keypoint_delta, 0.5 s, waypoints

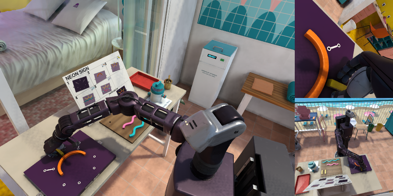R -354 775 499, -4 96 29, -81 14 -57, 24, tips 12 11 104, 19 48 106, 5 47 104, -7 27 56, -16 28 53. Base. Camera 812, 5 64 77, 100 -8 0

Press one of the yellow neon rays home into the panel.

R507487511480509482471496478t500501500i501505501m500500500r499500501l501500500 B500500500
